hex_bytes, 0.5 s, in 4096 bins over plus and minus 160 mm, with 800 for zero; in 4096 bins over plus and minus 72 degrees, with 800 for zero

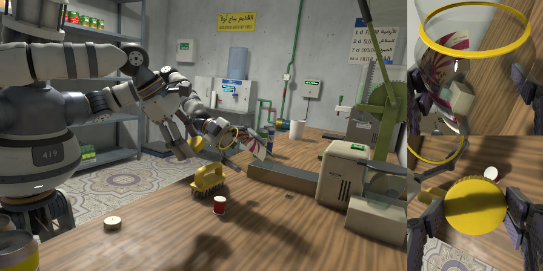R -21 162 629, 57 80 20, -24 39 -89, 67. L 128 184 658, 55 20 -81, -55 82 -17, 83. Camera 342, 2 22 98, 100 -8 0

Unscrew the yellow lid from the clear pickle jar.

48EA4B96F6BE65378B85D800800800800800800647
